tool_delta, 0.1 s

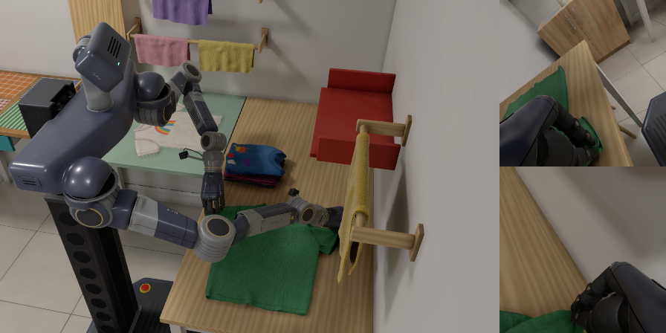R 282 1132 1025, 22 97 10, 88 -24 41, 0, tips 16 42 125, 22 52 126, 7 50 127, -12 47 122, -28 49 109. L -142 1139 1123, 0 100 -6, 4 6 100, 0, tips 14 -39 125, 22 -49 125, 6 -48 125, -13 -47 122, -28 -49 109. Base. Camera 1982, 0 64 77, 100 0 0

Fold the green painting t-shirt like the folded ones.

R503506505499501497500t503534481i497479490m499487493r500500500l500500500 L501503503502501503500t505465482i497519491m499509495r500500500l500500500 B500500500
